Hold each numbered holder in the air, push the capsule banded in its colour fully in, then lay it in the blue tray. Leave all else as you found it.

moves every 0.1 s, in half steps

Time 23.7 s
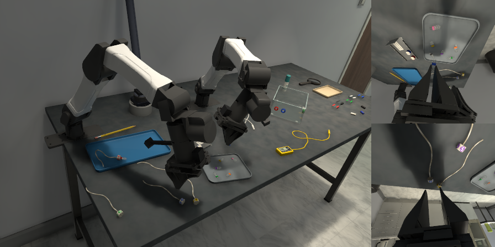C532 R518645392536592482548498588030 L552636438457590490520499402008

R521530479503528505500 L454452520505466545500
R507520492 L456456520507468544500
R499512498 L459460517509472540500
R498506499501508502500 L465464512506476535500
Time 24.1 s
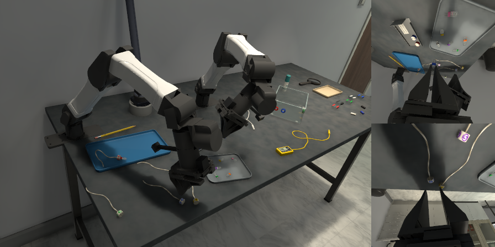C532 R520648391533592480556498583030 L547630440444581484533505406008

R498504499 L471472506503482526500
L478478504502488520500
L485484500500492513500
L490490497
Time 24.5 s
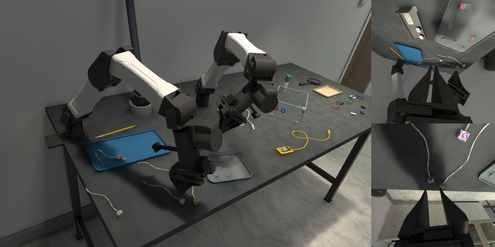C532 R520648391533592480556498583030 L545628441438576482538509408008

hold
hold
R497512497499502502500
R496524493498502501500
R492538491
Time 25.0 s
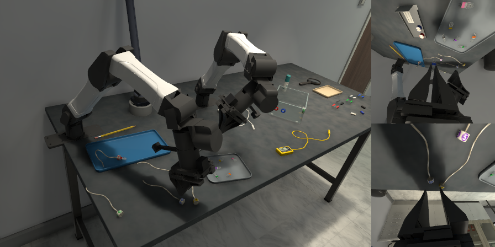C532 R519648391532592480557498582030 L545628441438576482538510408008

R495546490
R499544489496500499500
R504538489
R505532489
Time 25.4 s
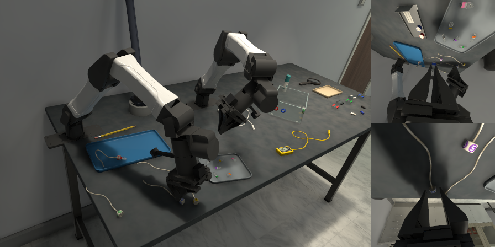C532 R518655391531593480557499582030 L545628441438576482538510408008

R507524490
hold
hold
hold
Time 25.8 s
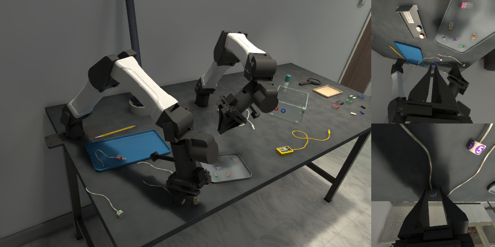C532 R518657390532592479557499582030 L545628441438576482538510408008

hold
R500504494
R500504492
hold
R500506494498500499495
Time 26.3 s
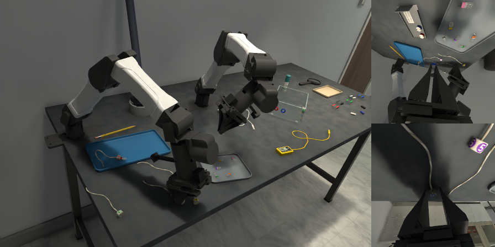C532 R519658390532592479557499582030 L545628441438576482538510408008

hold
R499506498498500501495
R501504496498500501495
R501504496498500501495
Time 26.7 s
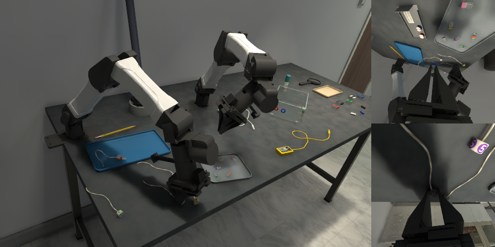C532 R519658390532592479557498582020 L545628441438576482538510408008

R500504494498500501495
R500504494498500501495
R500502494498500501495
hold
R499502496498500499495
R499500498500500500504
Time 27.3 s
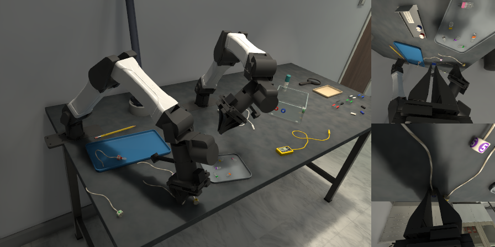C532 R519658390532592479557499582016 L545628441438576482538510408008

R499490504 L498498501503496505500
R497474510502500501500 L499500504507492511500
R495452517510500495500 L498498501509484519500
R488430526520500489500 L494496500512478529500
R485422542531500480500 L487492500516474538500
